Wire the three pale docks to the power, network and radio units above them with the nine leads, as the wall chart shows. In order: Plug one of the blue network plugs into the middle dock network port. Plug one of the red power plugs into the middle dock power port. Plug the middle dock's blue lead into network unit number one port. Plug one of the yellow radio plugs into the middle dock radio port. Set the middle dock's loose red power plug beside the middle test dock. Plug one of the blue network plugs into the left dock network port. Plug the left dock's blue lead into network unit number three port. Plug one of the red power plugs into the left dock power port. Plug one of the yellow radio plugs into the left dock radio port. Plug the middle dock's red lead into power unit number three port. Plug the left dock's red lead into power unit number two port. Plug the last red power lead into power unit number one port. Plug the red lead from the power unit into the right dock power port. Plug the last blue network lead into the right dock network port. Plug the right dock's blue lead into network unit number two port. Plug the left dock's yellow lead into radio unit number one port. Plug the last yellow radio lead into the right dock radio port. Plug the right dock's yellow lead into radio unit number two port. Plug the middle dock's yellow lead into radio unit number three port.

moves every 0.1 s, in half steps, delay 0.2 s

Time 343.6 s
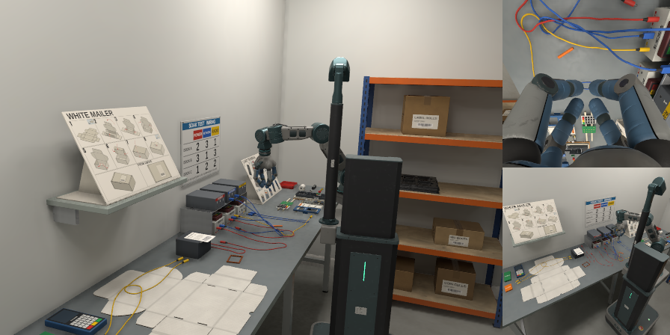C511 R519620774507599515463488592019t500481657i519500658m500519658r482500657e581551756

B498500493
R499500498 B495500499
B489500500
B482500500
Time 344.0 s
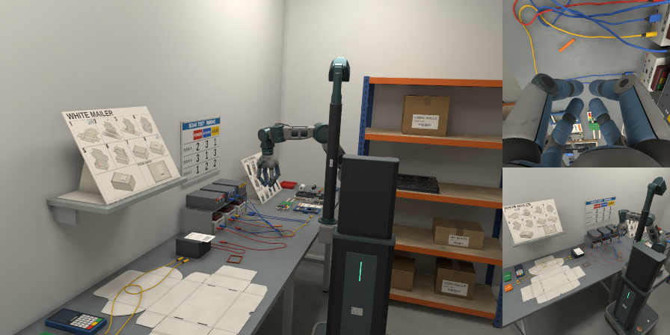C511 R522620778507599515468488594019t500481657i519500658m500519658r482500657e583551757

B475500500
B469500500
B464500500
B458500499
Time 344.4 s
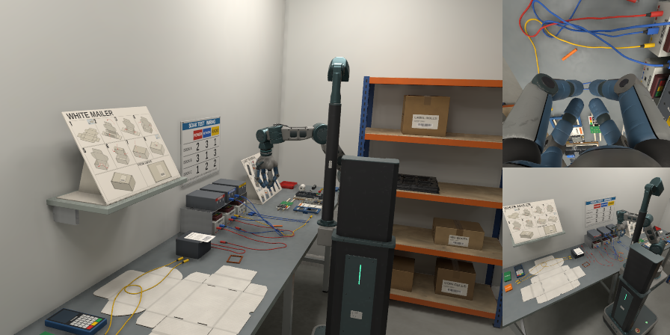C511 R519620769508599515468488594019t500481657i519500658m500519658r482500657e581551750

B452500498
B447500498
B443500498
B439500497
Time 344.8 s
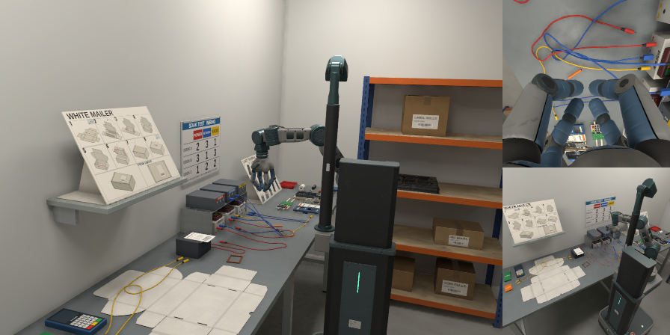C511 R514620751508599515468488594019t500481657i519500658m500519658r482500657e576551733

B436500497
B433500497
B431500496
B430501496
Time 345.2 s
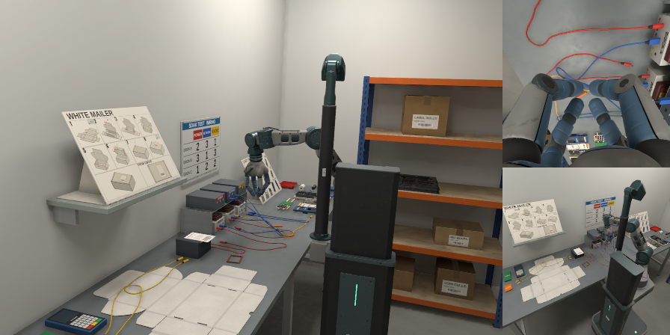C511 R506620726508599515469488594019t500481657i519500658m500519658r482500657e568551708

B429501496
B428500498
B428500499
B430500498
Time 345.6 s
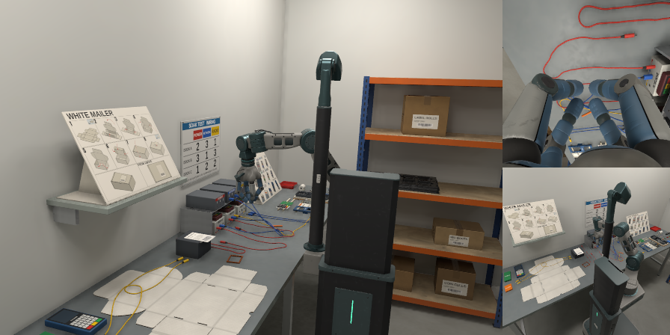C511 R497620698508599515470488595019t500481657i519500658m500519658r482500657e559551679

B432500497
B433500497
B436500497
B440500497
